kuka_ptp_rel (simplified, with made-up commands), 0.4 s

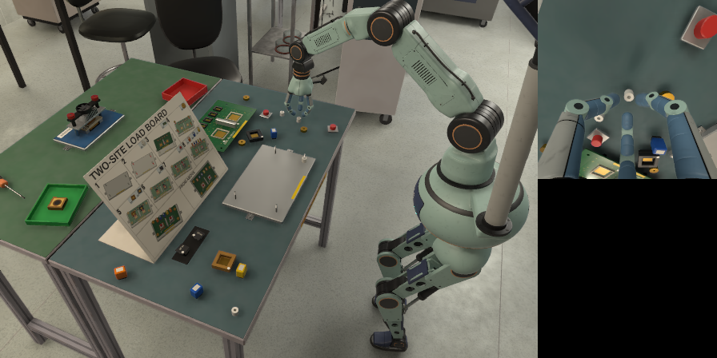R joints 28 42 79 5 53 -120, 510 -278 47, 0 0 -100, 0 100 0, 26, tips 0 -21 147, 18 11 146, -18 10 147. Torso joints 275. Base. Camera 338 1099 987, 15 -71 -68, -98 -21 1

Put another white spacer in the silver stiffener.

PTP_REL {A1 -0.28, A2 1.83, A3 0.60, A4 0.11, A5 -2.45, A6 0.06}
GRIP(20.3)
SET_thumb({thumb_x 0.0, thumb_y 4.8, thumb_z -0.1})
SET_index({index_x -4.2, index_y -2.7, index_z -0.8})
SET_middle({middle_x 4.9, middle_y -2.9, middle_z 0.0})
